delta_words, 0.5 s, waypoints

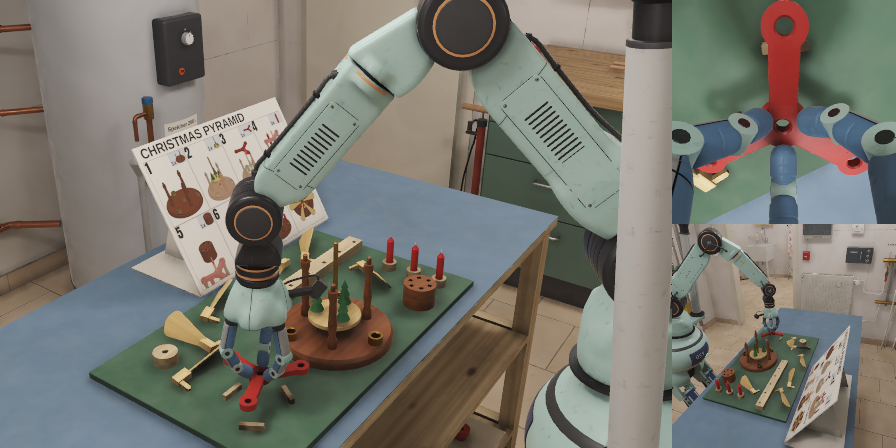R -100 657 867, -1 100 1, -16 1 -99, 19, tips 0 -17 146, 16 9 147, -16 9 146. Base. Camera 738, 1 44 90, 100 -2 0

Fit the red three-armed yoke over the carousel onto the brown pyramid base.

R right 33 up 91 away 51 cw 44 close 15t500512494i484491491m515491491 B500500500
